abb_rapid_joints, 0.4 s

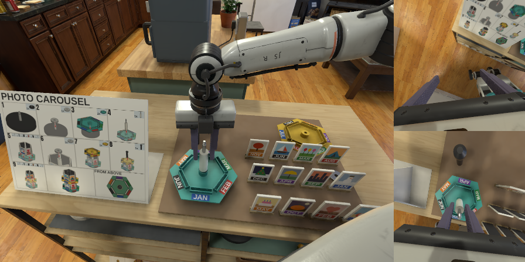R joints 107 44 -113 107 -81 76 -95, 442 -203 931, 0 0 -100, -44 -90 0, 33. L joints -15 132 29 95 131 -94 23, 403 362 1175, 0 0 -100, 0 -100 0, 128. Torso joints 376. Base. Head -26 44. Camera 144 -36 1349, 65 -32 -69, -44 -90 0
T_ROB_R: MoveAbsJ [106.8,44.0,-113.3,107.0,-81.4,76.0,-94.8], vmax, fine, tool0;
T_ROB_R: g_MoveTo 32.9;
T_ROB_L: MoveAbsJ [-14.9,131.9,28.9,95.4,130.9,-93.5,23.1], vmax, fine, tool0;
T_ROB_L: g_MoveTo 128.0;
Set_torso [375.7];
Set_base [0.0,0.0,0.0];
Set_head [-26.0,43.9];

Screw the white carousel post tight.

T_ROB_R: MoveAbsJ [105.5,44.3,-111.5,107.1,-82.3,77.1,-117.8], vmax, fine, tool0;
T_ROB_R: g_MoveTo 16.2;
Set_base [-0.2,0.0,0.0];
